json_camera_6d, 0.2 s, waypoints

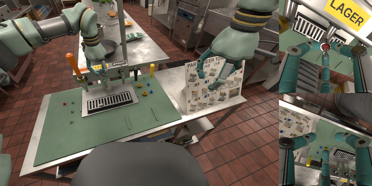R 229 -43 358, 0 67 74, -99 13 -11, 45, tips 0 -31 146, 26 16 146, -26 15 146. L -195 -107 581, 0 67 74, 21 -73 65, 26, tips 0 21 146, 18 -10 146, -18 -10 146. Base. Head 0 48. Camera 1383, 0 -67 -75
{"right": {"position": [0.229, -0.043, 0.358], "rotation": [0.171, 0.733, -0.659, -0.985, 0.127, -0.114], "gripper": 0.045, "thumb": [0.000, -0.031, 0.146], "index": [0.026, 0.016, 0.146], "middle": [-0.026, 0.015, 0.146]}, "left": {"position": [-0.195, -0.107, 0.581], "rotation": [-0.979, -0.151, 0.139, 0.205, -0.729, 0.653], "gripper": 0.026, "thumb": [0.000, 0.021, 0.146], "index": [0.018, -0.010, 0.146], "middle": [-0.018, -0.010, 0.146]}, "base": [0.000, 0.000, 0.000], "head": [0.001, 0.836]}

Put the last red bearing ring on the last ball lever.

{"right": {"position": [0.230, -0.043, 0.358], "rotation": [0.171, 0.733, -0.659, -0.985, 0.127, -0.114], "gripper": 0.045, "thumb": [0.000, -0.030, 0.146], "index": [0.026, 0.016, 0.146], "middle": [-0.026, 0.015, 0.146]}, "left": {"position": [-0.198, -0.123, 0.542], "rotation": [-0.979, -0.152, 0.139, 0.206, -0.729, 0.652], "gripper": 0.028, "thumb": [0.000, 0.022, 0.146], "index": [0.019, -0.011, 0.146], "middle": [-0.019, -0.011, 0.146]}, "base": [0.000, 0.000, 0.000], "head": [0.001, 0.836]}
